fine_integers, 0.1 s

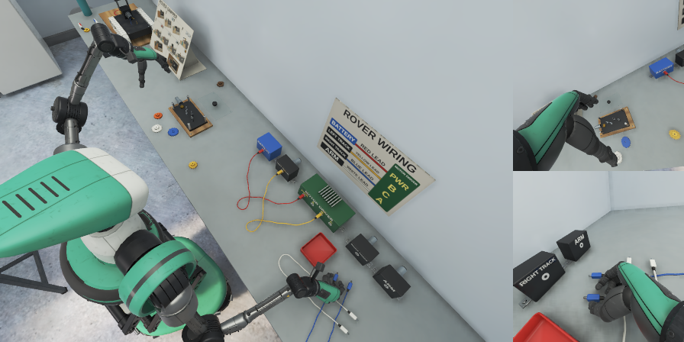R 462 -601 819, 71 -1 -70, -2 -100 0, 13, tips 15 27 124, 15 67 126, 6 43 74, -10 41 66, -21 39 60. L 477 359 1234, 0 0 -100, -100 0 0, 96, tips 15 12 123, 21 -106 124, 4 -106 125, -13 -107 122, -28 -104 102. Base. Camera 116 -448 1911, 40 32 -86, 66 -75 3
46181,-60076,81866,28948,-352,12061,1333,1496,2680,12438,1524,6702,12554,620,4326,7425,-1007,4055,6604,-2149,3877,5980,47664,35872,123393,22204,-22193,21,9600,1507,1203,12307,2108,-10567,12423,400,-10620,12530,-1253,-10690,12154,-2812,-10437,10222,0,0,0

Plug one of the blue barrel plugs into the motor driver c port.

46108,-60081,81033,28939,-387,12090,1286,1438,2712,12450,1508,6695,12551,614,4339,7450,-1011,4068,6588,-2124,3873,5986,47642,35888,123377,22202,-22193,25,9600,1507,1203,12307,2109,-10567,12423,400,-10620,12530,-1253,-10690,12154,-2812,-10437,10222,14,5,6
